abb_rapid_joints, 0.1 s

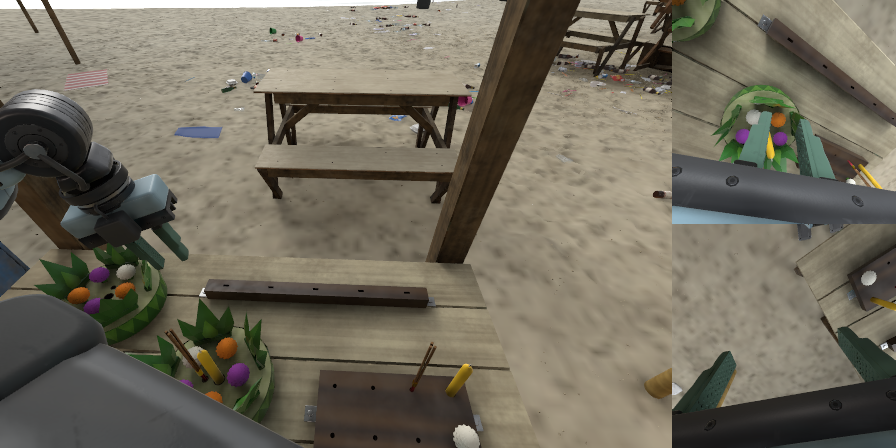R joints 8 118 31 129 -57 86 -132, 325 -327 336, 0 0 -100, 0 100 0, 110. L joints 125 94 -94 133 -81 88 80, 329 382 236, 14 -15 -98, 63 -75 21, 28. Torso joints 466. Base. Head 23 42. Camera 152 32 571, 68 29 -67, 39 -92 0
T_ROB_R: MoveAbsJ [8.3,118.4,30.7,128.5,-57.1,86.0,-132.3], vmax, fine, tool0;
T_ROB_R: g_MoveTo 110.0;
T_ROB_L: MoveAbsJ [125.1,93.9,-94.0,133.5,-80.9,87.7,80.2], vmax, fine, tool0;
T_ROB_L: g_MoveTo 27.7;
Set_torso [465.6];
Set_base [0.0,0.0,0.0];
Set_head [22.7,42.1];

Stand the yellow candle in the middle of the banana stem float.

T_ROB_R: MoveAbsJ [8.3,118.3,30.7,128.5,-57.1,86.0,-132.4], vmax, fine, tool0;
T_ROB_L: MoveAbsJ [124.0,85.4,-93.1,132.2,-79.1,87.3,77.8], vmax, fine, tool0;
